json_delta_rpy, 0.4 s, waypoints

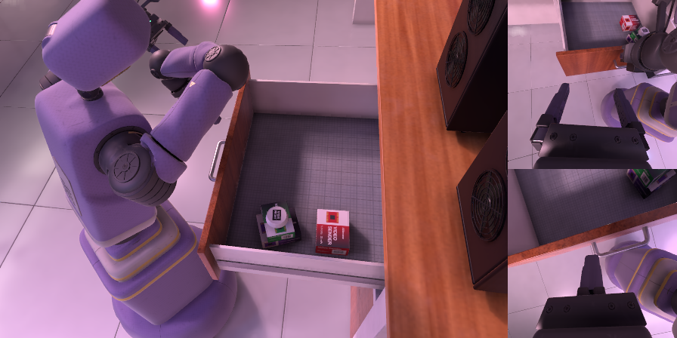R 325 -6 735, 27 -47 -84, -86 -51 1, 0. L 353 174 833, 34 -73 -59, -91 -42 1, 68. Camera 46 -589 1405, 31 49 -82, 76 -64 -10

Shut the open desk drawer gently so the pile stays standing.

{"right": {"position": {"x": 1.9, "y": -1.2, "z": -41.6}, "rotation": {"roll": 1.5, "pitch": 0.2, "yaw": 7.3}}, "left": {"position": {"x": 0.3, "y": -1.2, "z": 0.3}}}
